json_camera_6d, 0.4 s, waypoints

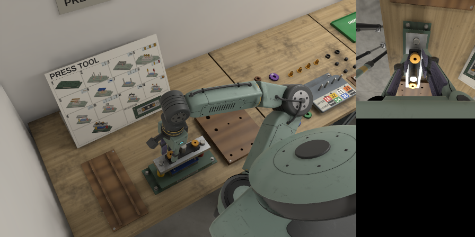R -24 112 1052, -6 58 81, -58 -69 44, 30. Base. Camera 1931, 6 -57 -82
{"arm": {"position": [-0.024, 0.112, 1.052], "rotation": [-0.813, 0.443, -0.376, -0.578, -0.686, 0.442], "gripper": 0.030}, "base": [0.000, 0.000, 0.000]}

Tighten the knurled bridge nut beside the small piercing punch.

{"arm": {"position": [-0.024, 0.113, 1.052], "rotation": [-0.270, 0.778, -0.567, -0.961, -0.253, 0.110], "gripper": 0.030}, "base": [0.000, 0.000, 0.000]}
